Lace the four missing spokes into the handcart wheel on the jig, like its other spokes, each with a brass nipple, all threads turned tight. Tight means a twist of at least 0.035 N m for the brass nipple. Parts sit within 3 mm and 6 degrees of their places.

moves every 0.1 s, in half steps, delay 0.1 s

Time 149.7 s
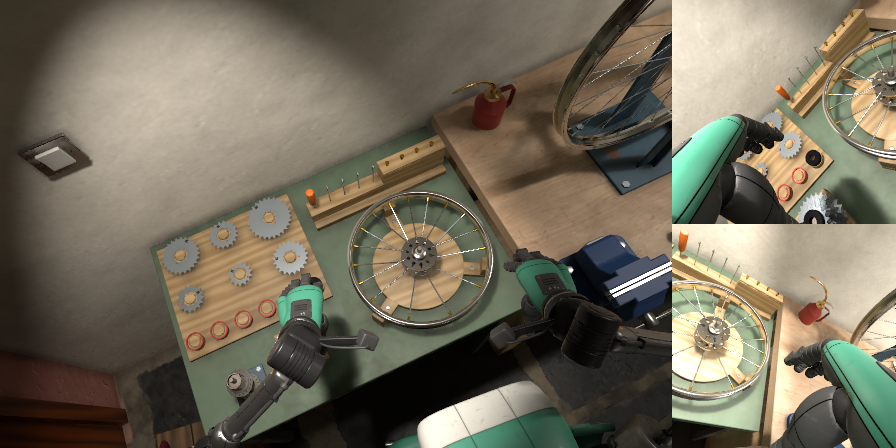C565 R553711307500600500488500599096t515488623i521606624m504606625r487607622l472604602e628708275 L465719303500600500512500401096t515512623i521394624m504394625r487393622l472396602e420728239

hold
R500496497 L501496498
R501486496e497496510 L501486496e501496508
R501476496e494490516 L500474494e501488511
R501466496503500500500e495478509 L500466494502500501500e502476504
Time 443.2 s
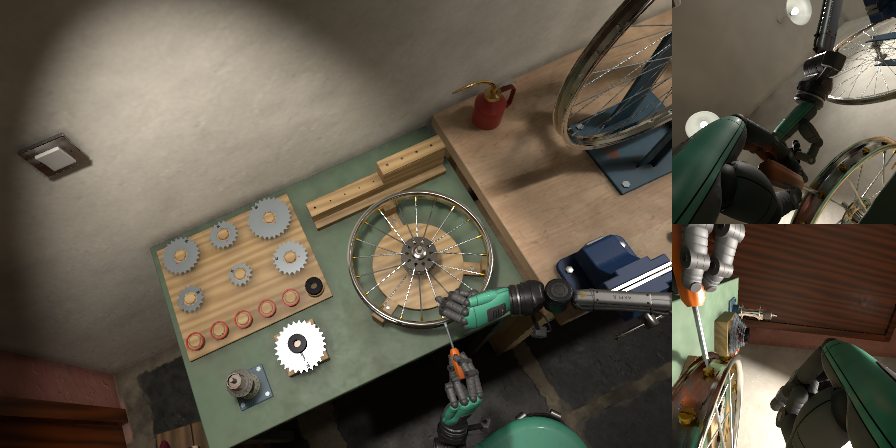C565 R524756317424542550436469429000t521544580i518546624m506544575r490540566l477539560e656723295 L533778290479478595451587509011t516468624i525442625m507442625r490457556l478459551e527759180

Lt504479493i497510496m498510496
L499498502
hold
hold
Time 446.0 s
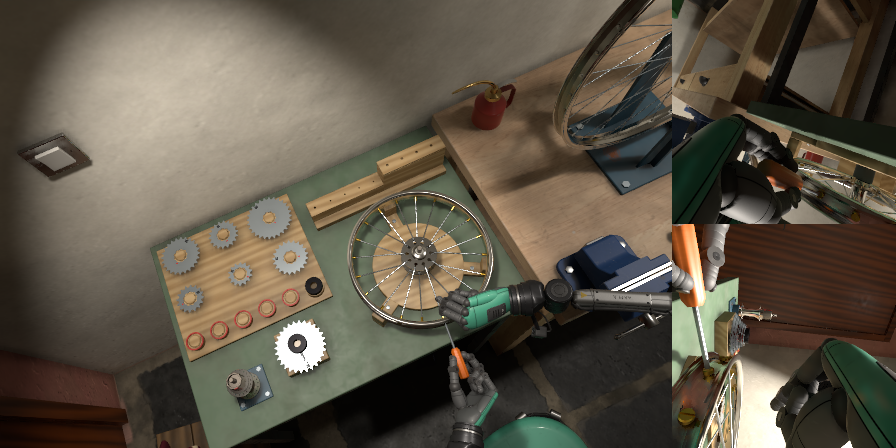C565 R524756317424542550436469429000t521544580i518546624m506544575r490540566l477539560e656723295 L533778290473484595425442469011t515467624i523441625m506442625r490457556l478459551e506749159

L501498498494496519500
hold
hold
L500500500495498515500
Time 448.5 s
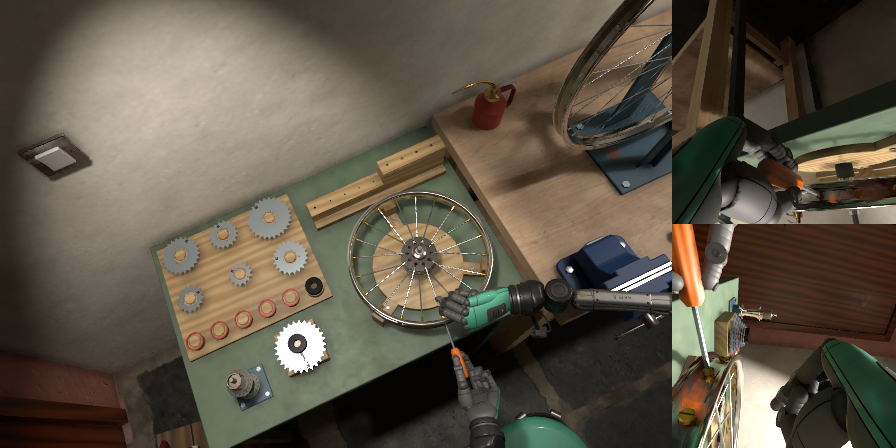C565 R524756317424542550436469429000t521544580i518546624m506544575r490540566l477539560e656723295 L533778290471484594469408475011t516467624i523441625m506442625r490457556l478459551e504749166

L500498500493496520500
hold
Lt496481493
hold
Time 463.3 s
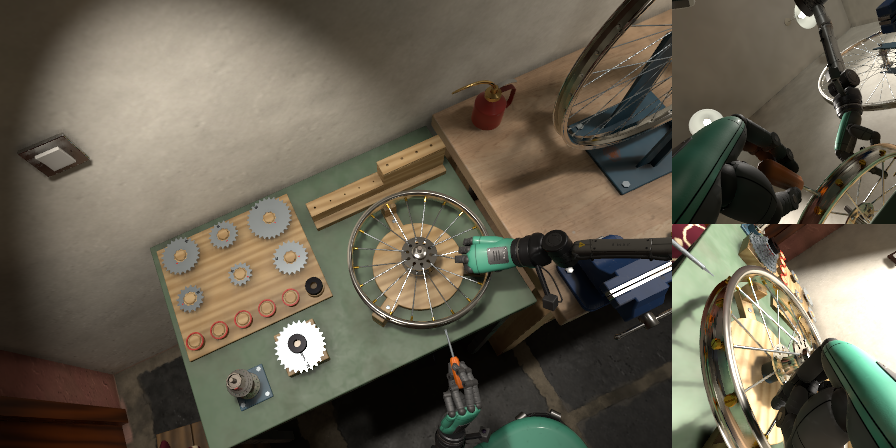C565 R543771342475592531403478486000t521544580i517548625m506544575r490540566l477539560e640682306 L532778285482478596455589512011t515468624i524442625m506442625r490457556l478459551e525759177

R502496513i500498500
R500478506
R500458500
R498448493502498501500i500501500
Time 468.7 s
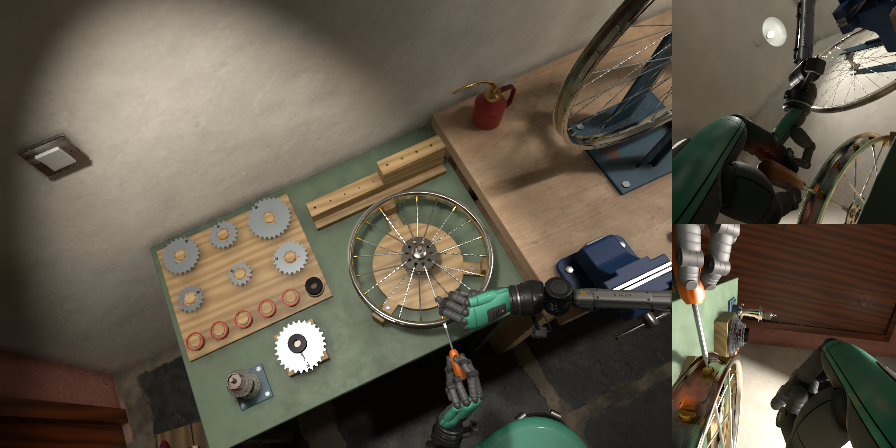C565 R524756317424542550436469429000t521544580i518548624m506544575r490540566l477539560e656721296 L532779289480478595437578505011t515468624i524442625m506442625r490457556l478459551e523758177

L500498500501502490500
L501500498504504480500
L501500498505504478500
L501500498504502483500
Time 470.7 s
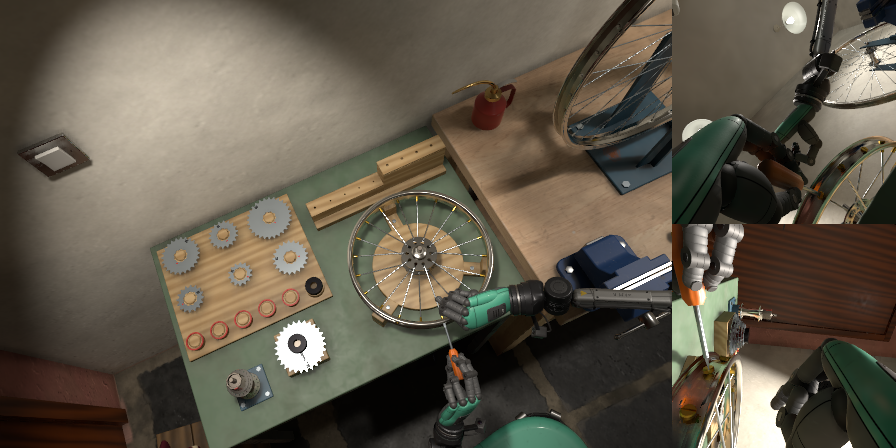C565 R524756317424542550436469429000t521544580i518548624m506544575r490540566l477539560e656721296 L532778289481477595448585510011t515468624i524442625m506442625r490457556l478459551e526759180

L499498502495496522500
L500498500497496516500
Le490498499
hold
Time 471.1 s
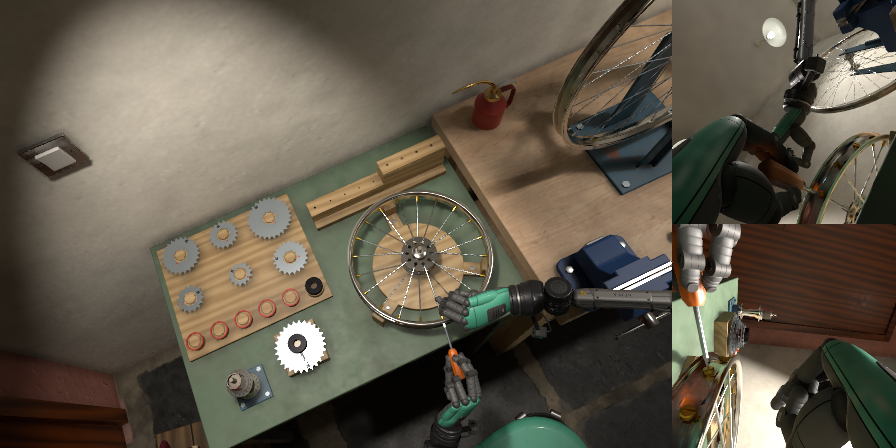C565 R524756317424542550436469429000t521544580i518548624m506544575r490540566l477539560e656721296 L532779289480477595437578505011t515468624i524442625m506442625r490457556l478459551e523758177

hold
hold
L500498500494496519500
L502498501489490541500
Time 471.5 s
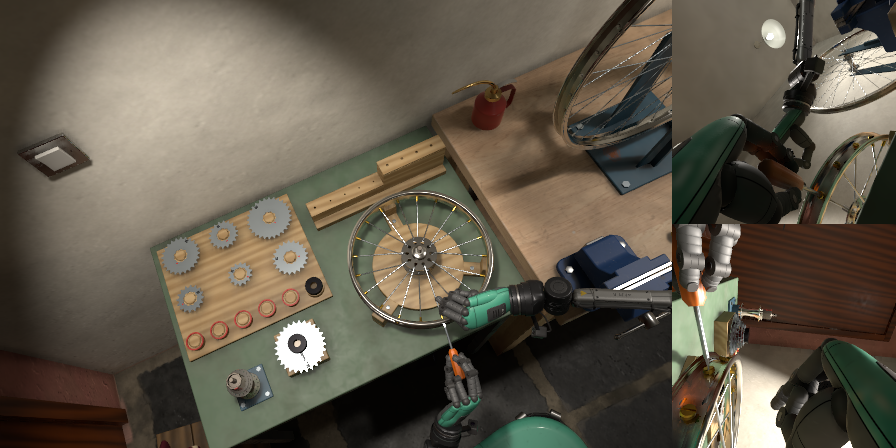C565 R524756317424542550436469429000t521544580i518548624m506544575r490540566l477539560e656721296 L532778289480477595437577506011t515468624i524442625m506442625r490457556l478459551e522758178

L502498501483482562500
L504498501478478578500t502480494i497513495m500508496
L503498500474478588500
L500498500474480591500
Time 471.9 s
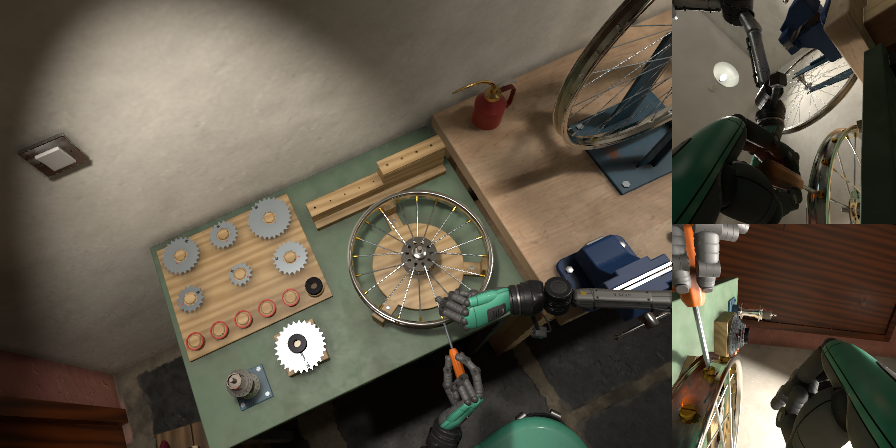C565 R524756317424542550436469429000t521544580i518548624m506544575r490540566l477539560e656721296 L532778290478480595411543488011t515468624i524442625m506443625r490457556l478459551e516756168

L500498500474482591500
L500500500474482588500
L498500499474482588500
L498500499474482588500
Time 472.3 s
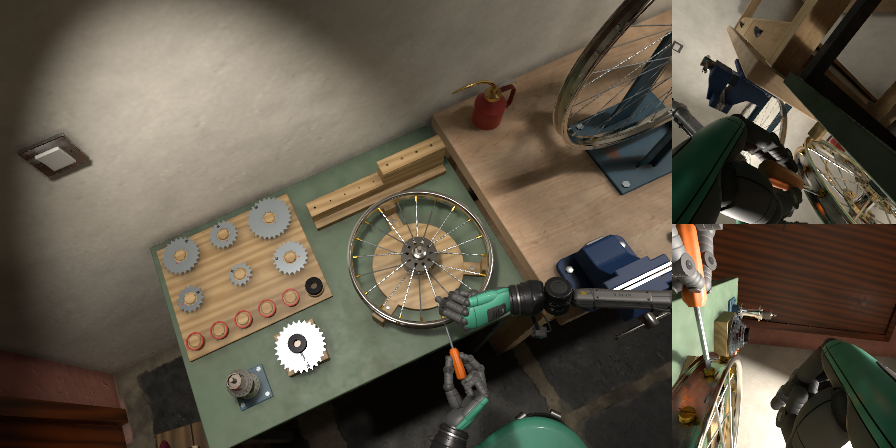C565 R524756317424542550436469429000t521544580i518548624m506544575r490540566l477539560e656721296 L532778290477482596407474473011t515469624i523442625m506443625r490457556l478459551e509751158

L497500500474480588500e451472532
L497500500474480591500
L498500499473480590500e488500553
L498502499474480588500
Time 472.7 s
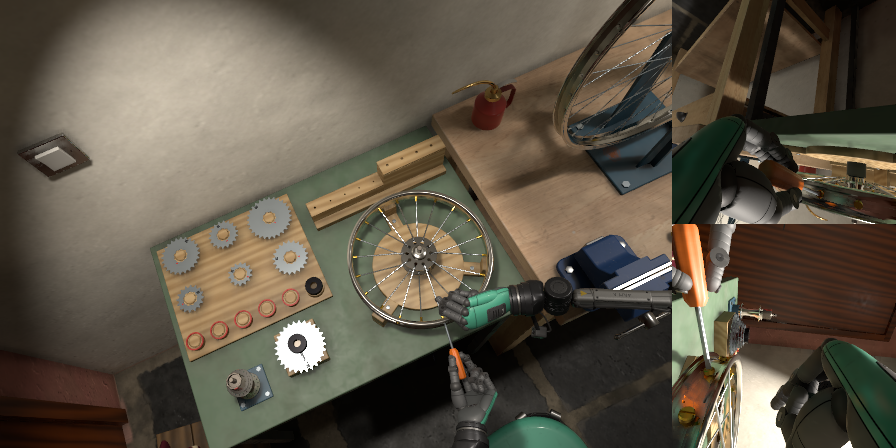C565 R524756317424542550436469429000t521544580i518548624m506544575r490540566l477539560e656721296 L532778290475483595443423472011t515468624i523442625m506443625r490457556l478459551e499745164

L500502500474480588500
L500500500473480590500
L500500500473480590500
L500502500475480587500
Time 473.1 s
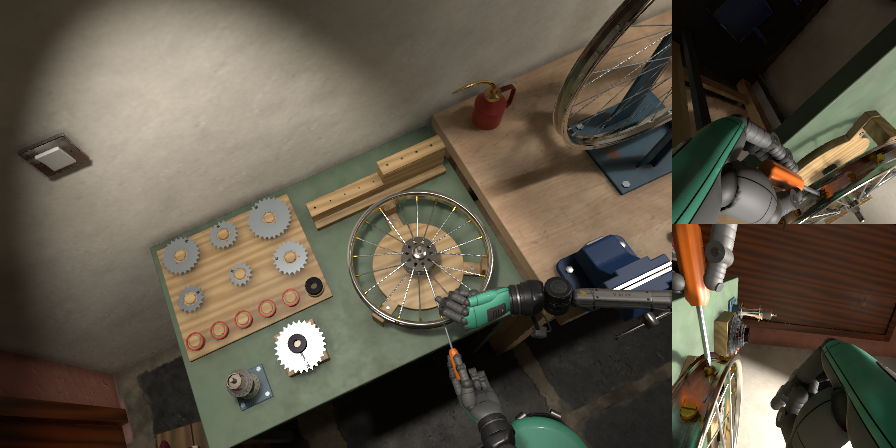C565 R524756317424542550436469429000t521544580i518548624m506544575r490540566l477539560e656721296 L532778289473483595517402488011t515468624i523442625m506443625r490457556l478459551e504750176

L502502501481482571500
L503500500487486549500
L502502494
L502504489500500497500
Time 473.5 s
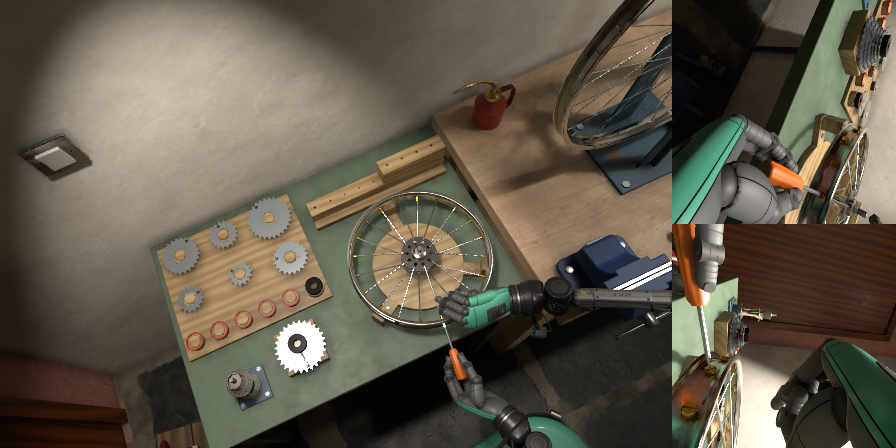C565 R524756317424542550436469429000t521544580i518548624m506544575r490540566l477539560e656721296 L532778289471482594565425506012t515468624i523442625m506443625r490457556l478459551e512753186

L502504486502502489500
L501502490503502487500t501480492i498512495
L502502494507504480500
L503502497510506467500
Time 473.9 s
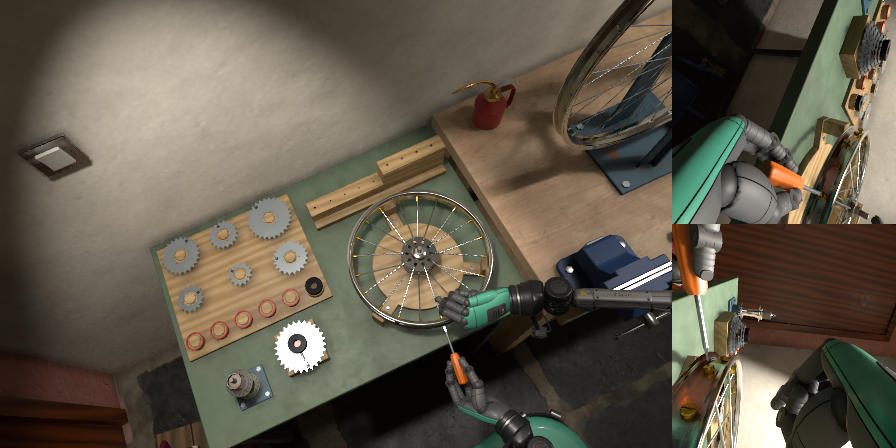C565 R524756317424542550436469429000t521544580i518548624m506544575r490540566l477539560e656721296 L533778287471483594562422505011t515468624i523442625m506442625r490457556l478459551e511753184

L500502500515512439500
L497500500523518415500
L498500499527520404500
L500500497528522403500
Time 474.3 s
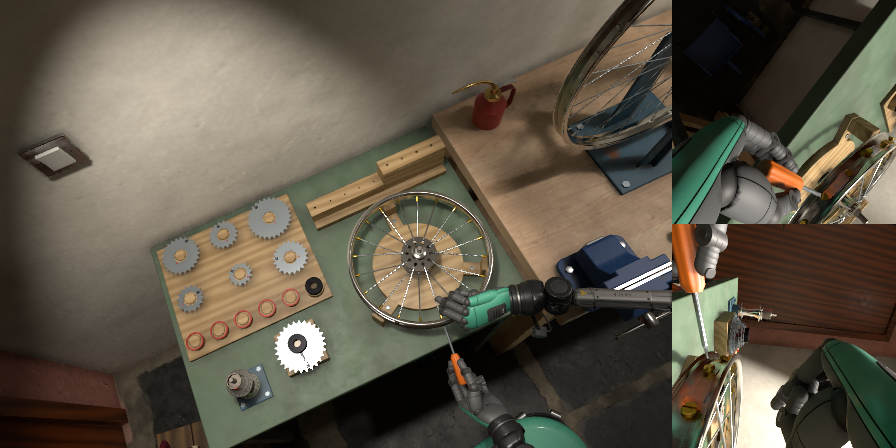C565 R524756317424542550436469429000t521544580i518548624m506544575r490540566l477539560e656721296 L533779287471484594532406493011t514468624i523442625m506442625r490457556l478459551e506750176

L500498500528522403500
L500498500527522402500
L502498501527522402500
L502502501527522402500
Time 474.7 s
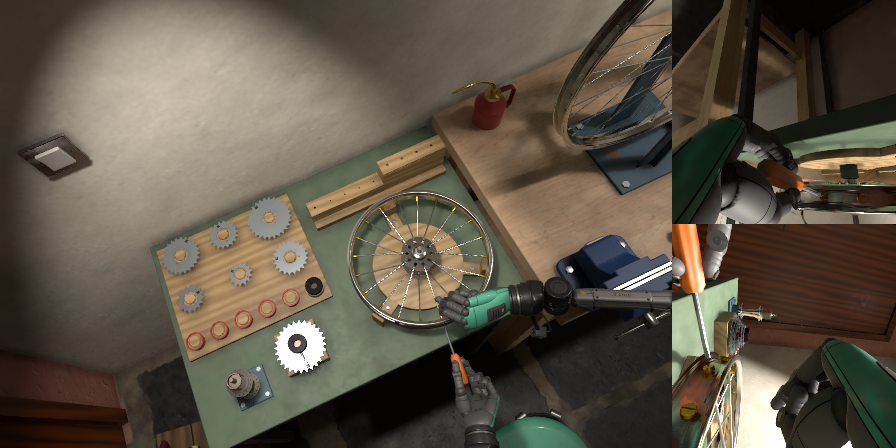C565 R524756317424542550436469429000t521544580i518548624m506544575r490540566l477539560e656721296 L533779287474484595451417473011t514468624i523442625m506442625r490457556l478459551e499745163

L501502498528522403500
L500502497528522403500e570538489
L498502499528520403500
L496500502528518403500
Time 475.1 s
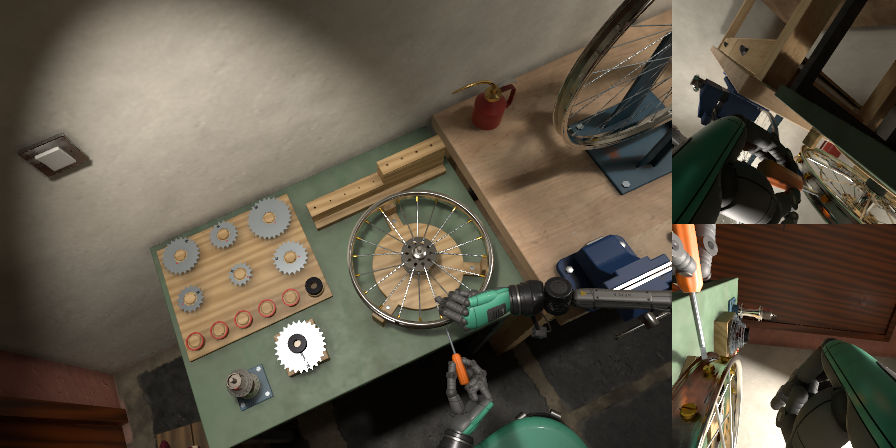C565 R524756317424542550436469429000t521544580i518548624m506544575r490540566l477539560e656721296 L533779287477484596409469473011t514468624i523442625m506442625r490457556l478459551e512751156

L497502500528520403500t503480493
L497500500530524404500
L497498500528524406500
L499498502524522410500
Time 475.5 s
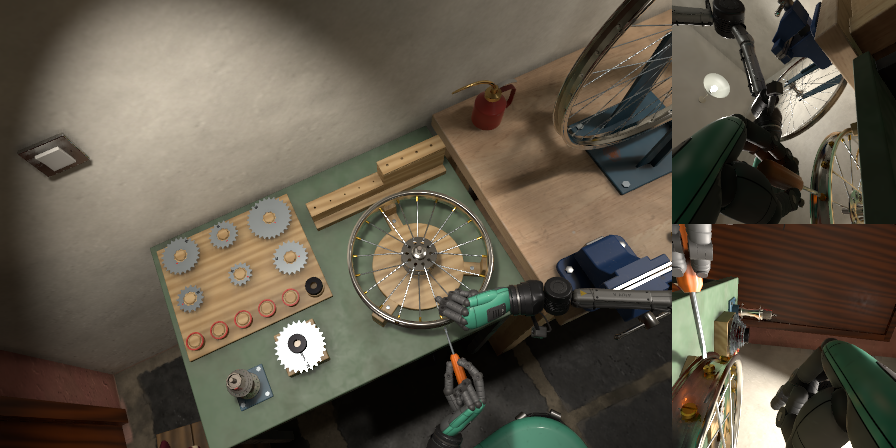C565 R524756317424542550436469429000t521544580i518548624m506544575r490540566l477539560e656721296 L533779287479480596415551492011t514468624i523442625m506442625r490457556l478459551e521757166

L500500503518516436500
L502498504509508468500
L502498504503502487500
hold
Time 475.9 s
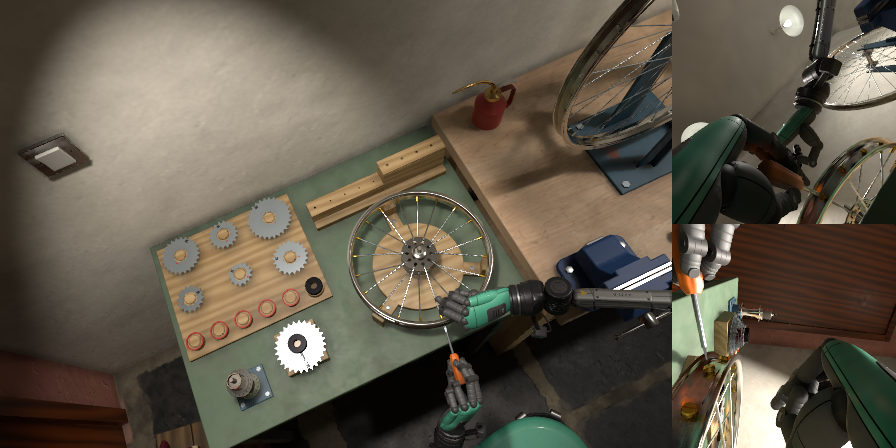C565 R524756317424542550436469429000t521544580i518548624m506544575r490540566l477539560e656721296 L532779287481477595448585510011t514468624i523442625m506442625r490457556l478459551e528760178

hold
hold
L496498505500502497500
L493498508502504494500
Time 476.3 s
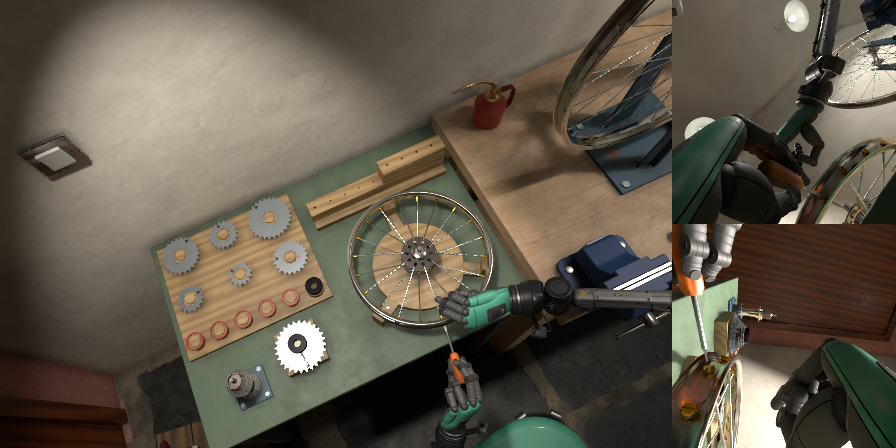C565 R524756317424542550436469429000t521544580i518548624m506544575r490540566l477539560e656721296 L532779287480477595450586510011t514468624i523442625m506442625r490457556l478459551e529760178

L495498506502504494500
hold
hold
hold
L500500500499498502500
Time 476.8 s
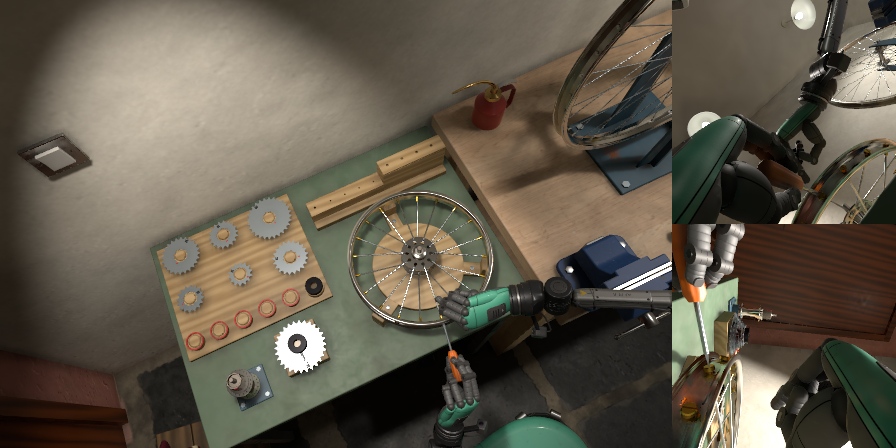C565 R524756317424542550436469429000t521544580i518548624m506544575r490540566l477539560e656721296 L532779288481477595453588512011t514468624i523442625m506442625r490457556l478459551e529760180

L500500500499498504500
L500500500
L500500500500500500500
hold
L500498500499500502500
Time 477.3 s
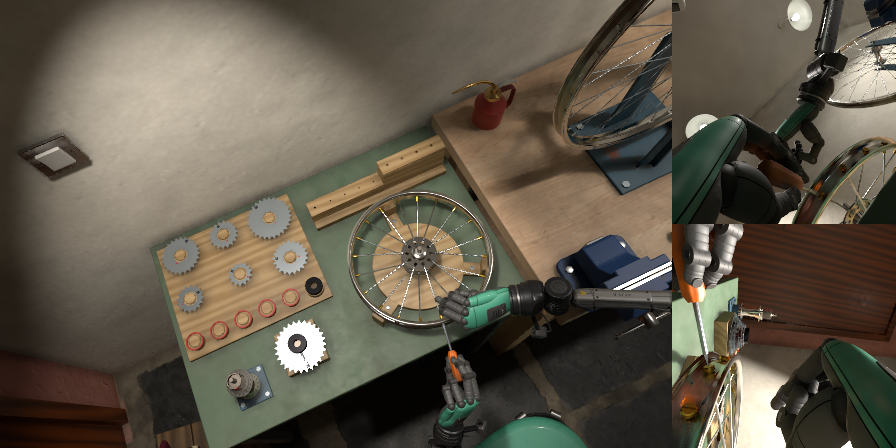C565 R524756317424542550436469429000t521544580i518548624m506544575r490540566l477539560e656721296 L531779289481477595452587511011t514468624i523442625m506442625r490457556l478459551e529760180

L500496500499500504500
hold
L500500500
hold
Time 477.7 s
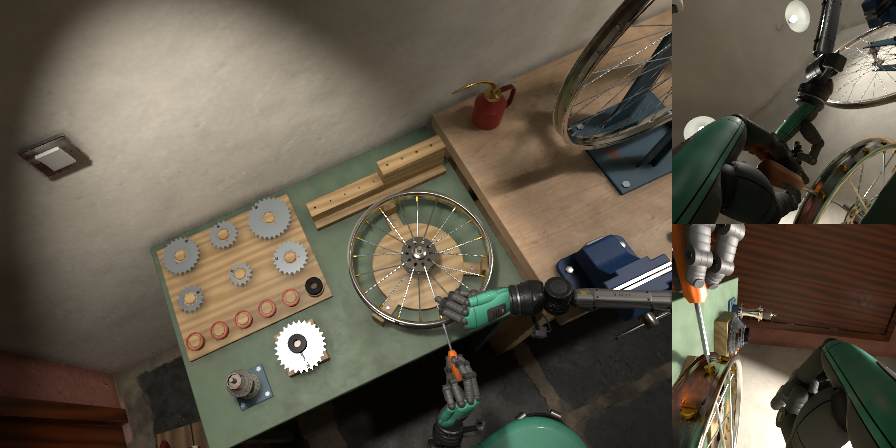C565 R524756317424542550436469429000t521544580i518548624m506544575r490540566l477539560e656721296 L531778289481477596450586511011t514468624i523442625m506442625r490457556l478459551e528760179

L500500503500498503500t504480494
L499498504498498509500
L499498502496496517500
L500500500495496522500
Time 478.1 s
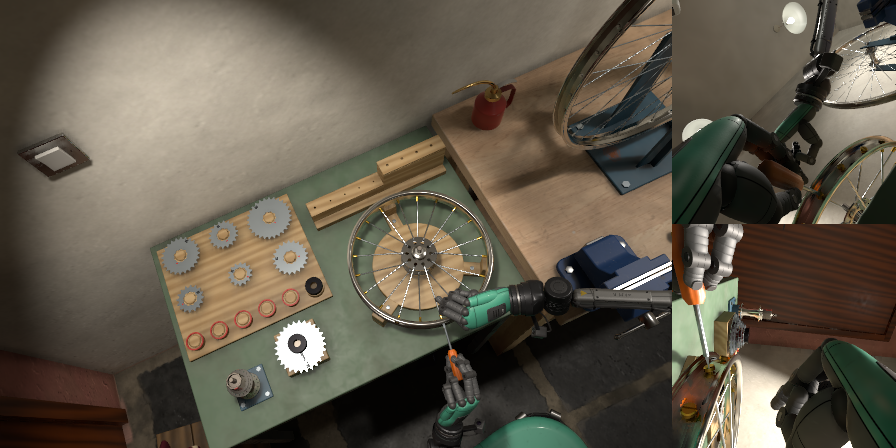C565 R524756317424542550436469429000t521544580i518548624m506544575r490540566l477539560e656721296 L531779289481477595448585510011t515469624i523442625m506442625r490457556l478459551e528759180

L500500500497496516500
hold
L500498500
hold
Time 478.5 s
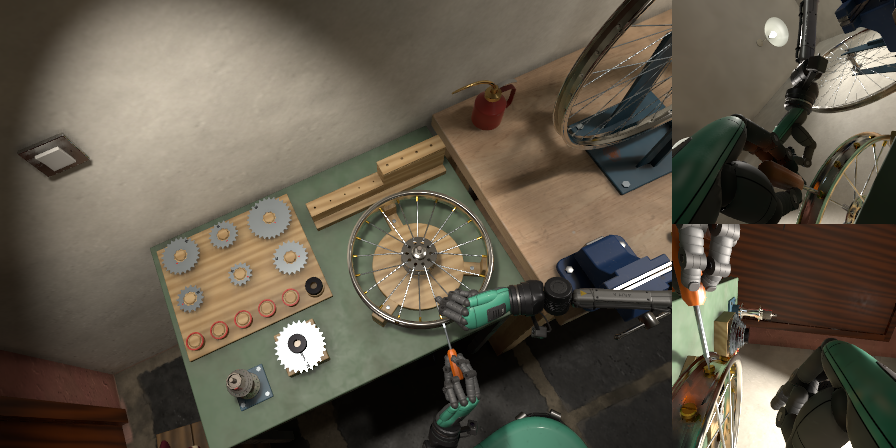C565 R524756317424542550436469429000t521544580i518548624m506544575r490540566l477539560e656721296 L531779289481477596438579506012t515469624i523442625m506442625r490457556l478459551e526759177

hold
hold
L502498501494496519500
L502498501489490541500
L502498501483484562500
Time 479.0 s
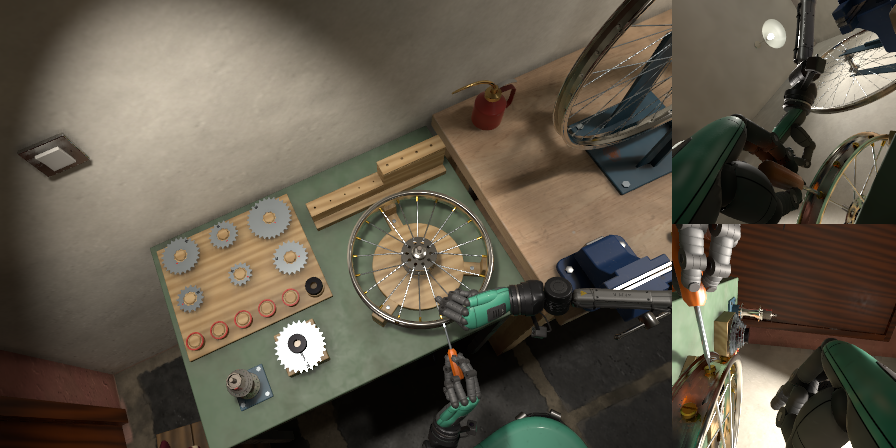C565 R524756317424542550436469429000t521544580i518548624m506544575r490540566l477539560e656721296 L531779289481478596437578506011t515469624i523442625m506442625r490457556l478459551e525759176

L503498500478478581500
L503498500476478590500t501479493
L501498498477480591500
L500498500477482591500
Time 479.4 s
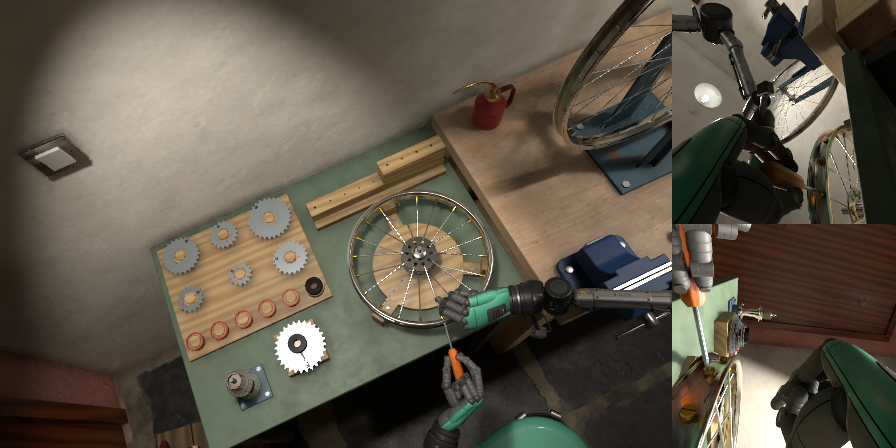C565 R524756317424542550436469429000t521544580i518548624m506544575r490540566l477539560e656721296 L532778289479481596408536487012t517469624i523442625m506443624r490457556l478459551e518756164

L500500500476482590500
L500500500476482590500
L500500500476480590500
L497500500476480590500e418450546
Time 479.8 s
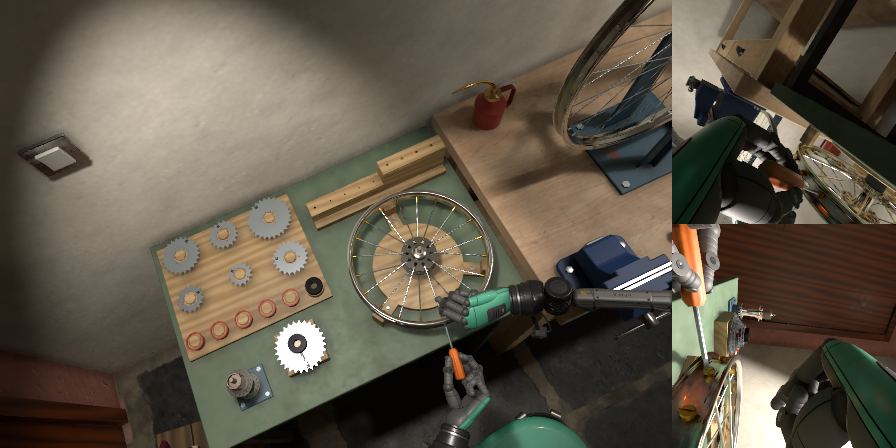C565 R524756317424542550436469429000t521544580i518548624m506544575r490540566l477539560e656721296 L532778290478482596413458473011t516468624i523441625m506443625r490457556l478459551e507750158

L494500498474480591500
L494502498473480590500
L498502499473480590500e506510561
L501500498474480591500
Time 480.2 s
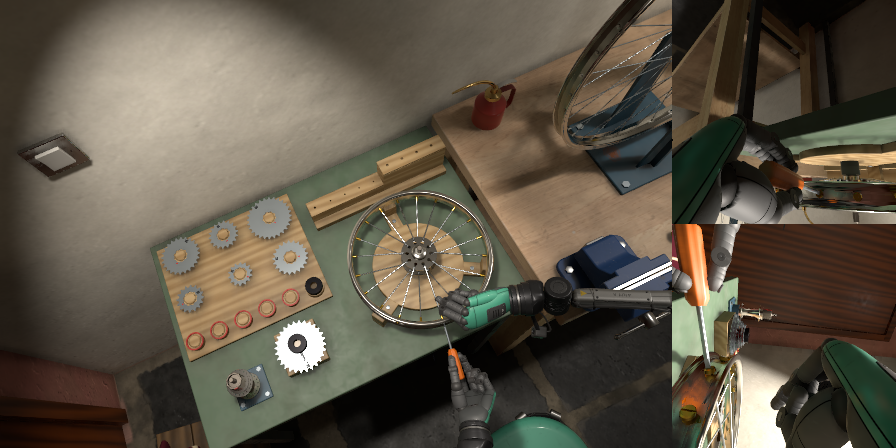C565 R524756317424542550436469429000t521544580i518548624m506544575r490540566l477539560e656721296 L531778289476483596465410475012t516468624i523441625m506443625r490457556l478459551e494742170

L501500498476480590500
L500500500476478590500
L500502500475478587500
L503500500481482571500t500479493i498512496
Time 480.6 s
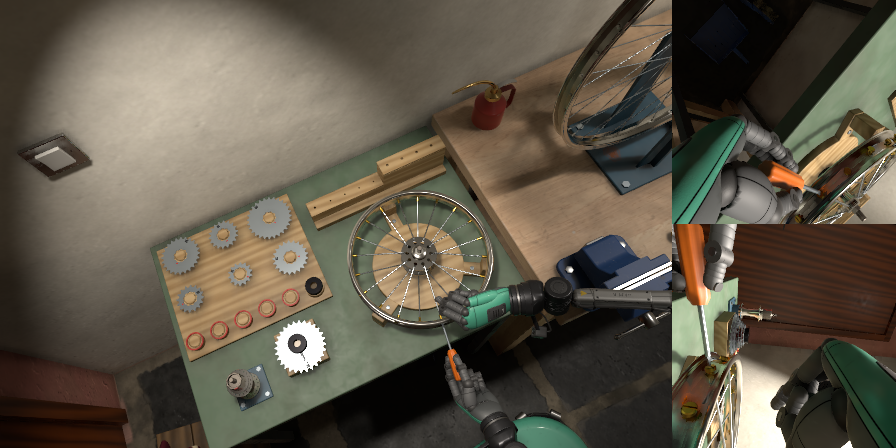C565 R524756317424542550436469429000t521544580i518548624m506544575r490540566l477539560e656721296 L531778289474483595534406493011t516468624i523441625m506443625r490457556l478459551e502747182

L503500500488488551500
L502502494495494522500
L502504489500498497500
L503504487502500489500
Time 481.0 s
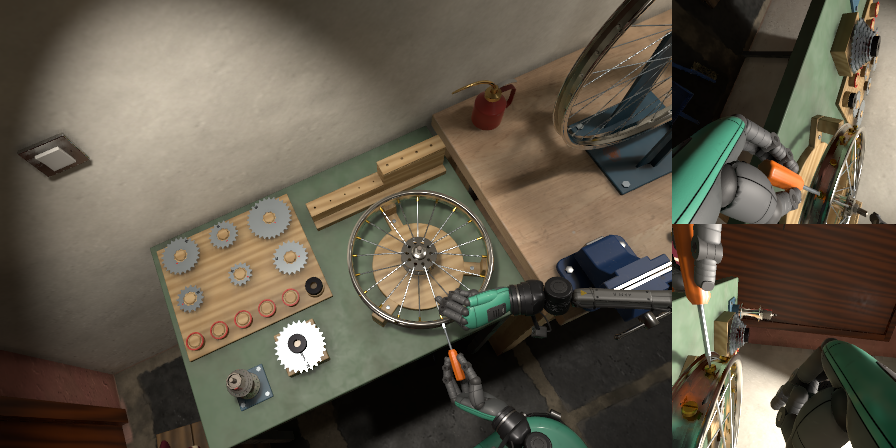C565 R524756317424542550436469429000t521544580i518548624m506544575r490540566l477539560e656721296 L532778289473482594567426505011t514468624i524442625m506442625r490457556l478459551e508750189

L502502491503502487500
L501502496507504480500
L501502496510508467500
L500502497515514439500
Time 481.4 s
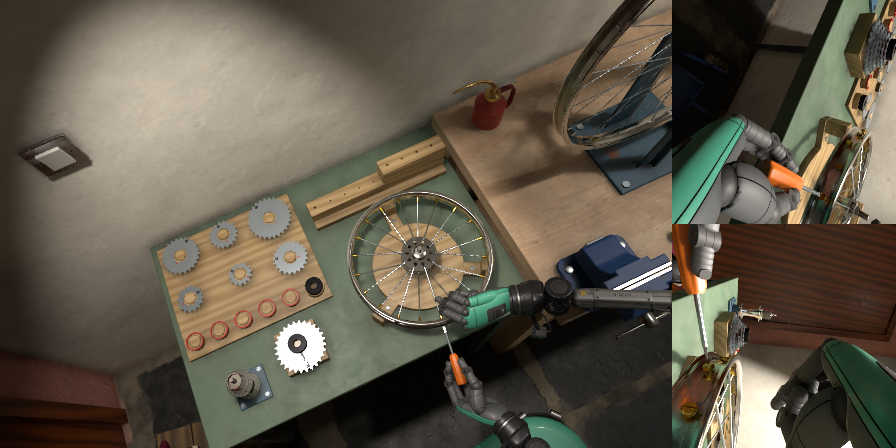C565 R524756317424542550436469429000t521544580i518548624m506544575r490540566l477539560e656721296 L532778287472482594558419502011t514468624i524442625m506442625r490457556l478459551e507750186

L498500499522518416500t504480493
L500498500525520403500
L500500500527522402500
L500498500527522402500
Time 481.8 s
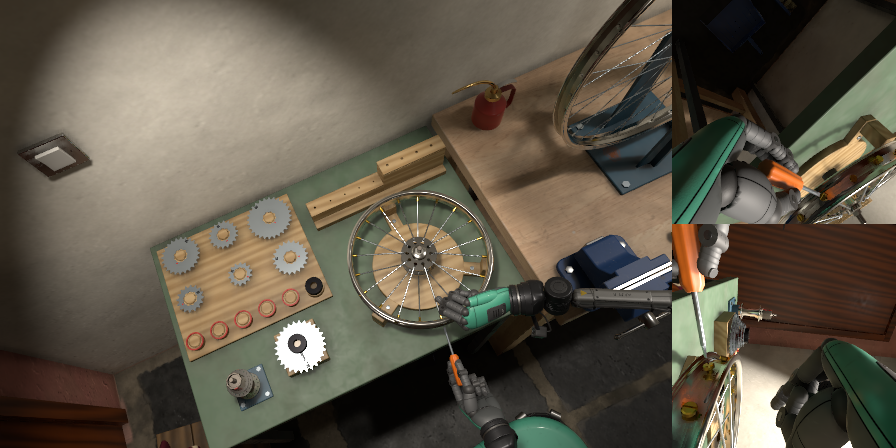C565 R524756317424542550436469429000t521544580i518548624m506544575r490540566l477539560e656721296 L532779287473484595505401485011t514468624i524442625m506442625r490457556l478459551e498745175

L500498500527522402500
L502498501525522403500
L502502501526522406500
L501504498526522406500e611564448
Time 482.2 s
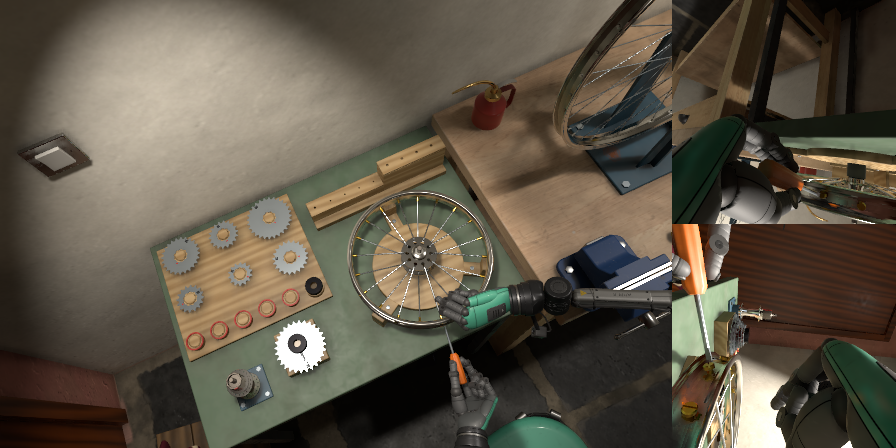C565 R524756317424542550436469429000t521544580i518548624m506544575r490540566l477539560e656721296 L532778287475484595443423472011t514468624i524442625m506442625r490457556l478459551e497743161

L497506495524520405500
L496500499527518404500
L497500500528520403500
L497500500528522403500
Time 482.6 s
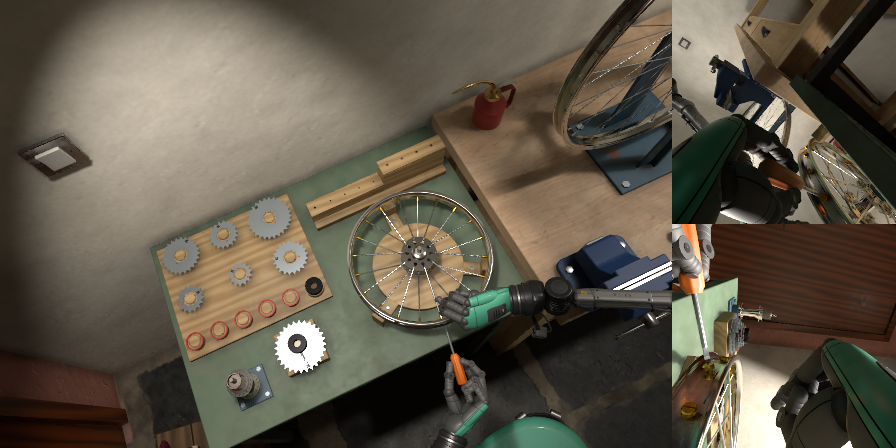C565 R524755317424542550436469429000t521544580i518548624m506544575r490540566l477539560e656721296 L533779287478483596403495477011t514468624i524442625m506442625r490457556l478459551e517754156

L497500500527522404500
L499500502527524404500
L500500500524524407500
L500500503518516433500
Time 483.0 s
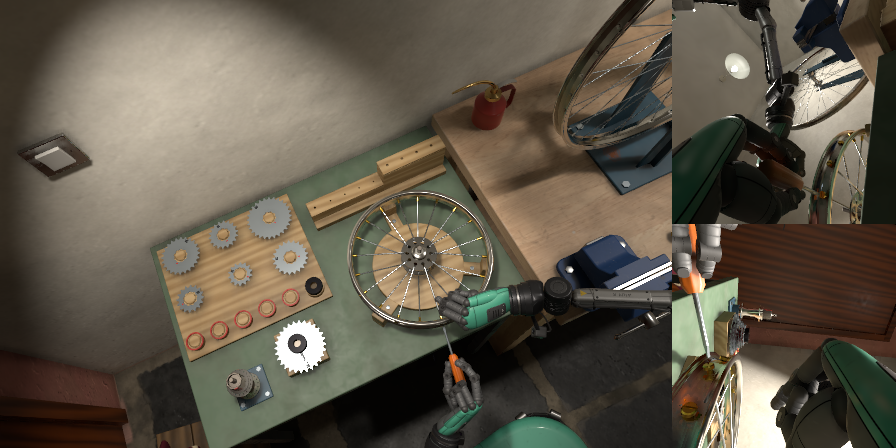C565 R524756317424542550436469429000t521544580i518548624m506544575r490540566l477539560e656721296 L532779287481479596424565499011t514468624i524442625m506442625r490457556l478459551e526759170

L502498504509508465500
L502498504503504487500
L502500501501500496500
hold
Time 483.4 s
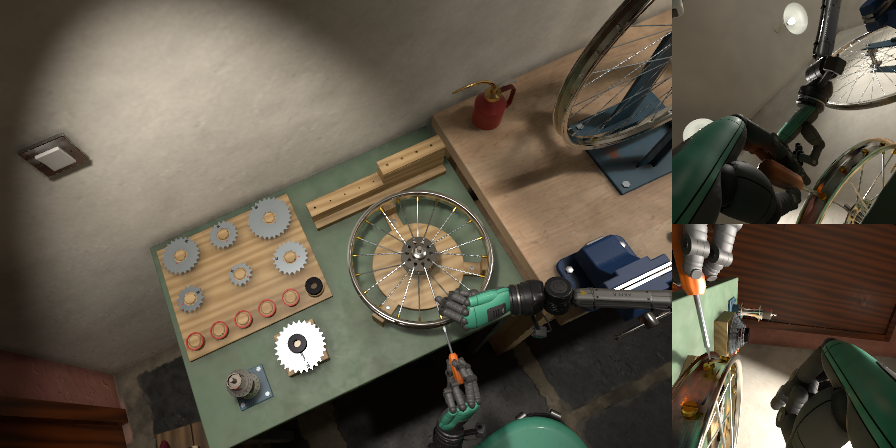C565 R524756317424542550436469429000t521544580i518548624m506544575r490540566l477539560e656721296 L532779287481477596449585510011t514468624i524442625m506442625r490457556l478459551e531760178

hold
hold
L500498500
Lt504480492e476494503
Le461490506
